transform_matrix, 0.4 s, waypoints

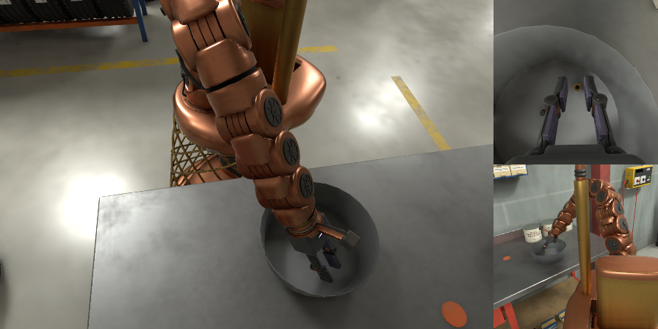R 338 532 49, 3 63 -78, 100 -5 0, 23. Camera 609 479 687, -49 -29 -82, -56 82 4
matrix: 0.037 0.999 0.031 0.338 0.778 -0.048 0.626 0.532 0.627 0.001 -0.779 0.049; gripper: 0.023

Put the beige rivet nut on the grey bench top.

matrix: 0.014 1.000 0.010 0.339 0.765 -0.017 0.644 0.533 0.644 -0.001 -0.765 0.026
